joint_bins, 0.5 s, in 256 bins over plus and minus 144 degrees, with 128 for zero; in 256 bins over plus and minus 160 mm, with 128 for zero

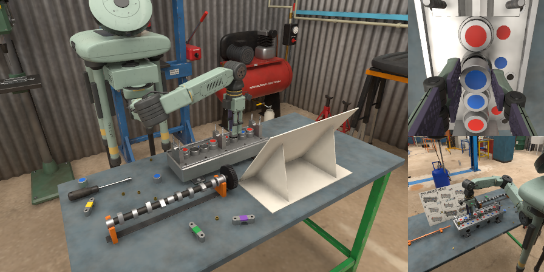R joints 16 106 -73 111 -69 100 9, 542 292 137, 1 0 -100, -100 0 -1, 33. Torso joints 600. Base. Camera 1382 -326 652, -77 43 -47, 50 86 -3

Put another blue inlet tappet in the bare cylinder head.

128 127 127 129 127 127 128 63 128 128 128 128
